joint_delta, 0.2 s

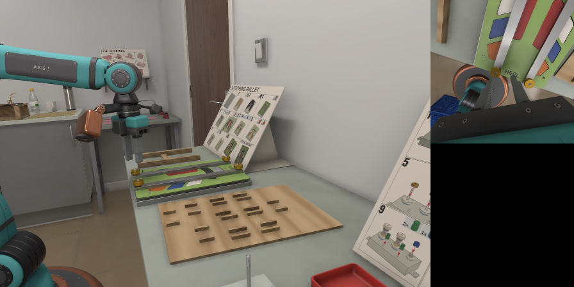R joints 33 -19 120 0 80 131, 393 -212 90, 0 0 -100, 27 -96 0, 36. Camera 112 -980 310, 58 78 -24, 79 -61 -4

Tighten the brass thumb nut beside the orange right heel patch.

R532507489500505188500
